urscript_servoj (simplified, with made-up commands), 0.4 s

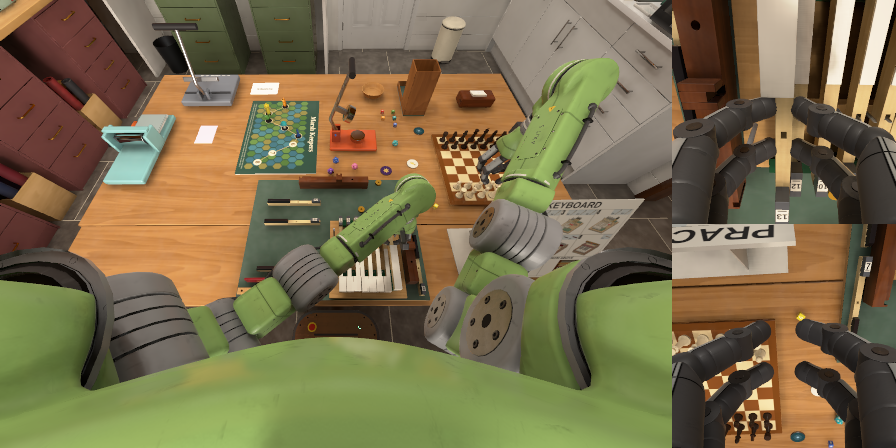R joints 30 11 88 16 116 153 -3, 504 -441 1062, 0 0 -100, 1 100 0, 17, tips 18 -17 146, 18 17 147, -18 16 147, -18 -16 147. L joints -51 4 69 23 40 -118 0, 391 -183 883, 0 0 -100, 0 100 0, 7, tips 18 11 146, 18 -12 146, -18 -11 146, -18 11 146. Torso joints 739. Base. Head 0 63. Camera 97 -3 1565, 45 0 -89, 0 -100 0
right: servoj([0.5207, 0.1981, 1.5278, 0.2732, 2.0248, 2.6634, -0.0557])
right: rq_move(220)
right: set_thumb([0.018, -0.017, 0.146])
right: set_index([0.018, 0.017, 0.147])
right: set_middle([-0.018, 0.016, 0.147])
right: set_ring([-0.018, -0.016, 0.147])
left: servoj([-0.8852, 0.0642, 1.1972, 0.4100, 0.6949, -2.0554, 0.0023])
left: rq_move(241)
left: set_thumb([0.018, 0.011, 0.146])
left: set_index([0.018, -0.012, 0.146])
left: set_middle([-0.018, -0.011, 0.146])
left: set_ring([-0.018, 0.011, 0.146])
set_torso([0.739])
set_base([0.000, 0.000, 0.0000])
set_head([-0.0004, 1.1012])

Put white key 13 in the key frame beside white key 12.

right: set_index([0.018, 0.016, 0.147])
left: servoj([-0.8852, 0.0651, 1.1706, 0.4161, 0.6779, -2.0258, -0.0149])
left: rq_move(255)
left: set_thumb([0.018, -0.006, 0.138])
left: set_index([0.018, 0.012, 0.134])
left: set_middle([-0.018, 0.013, 0.133])
left: set_ring([-0.018, -0.012, 0.133])
set_base([0.000, 0.000, 0.0002])
set_head([-0.0001, 1.0983])
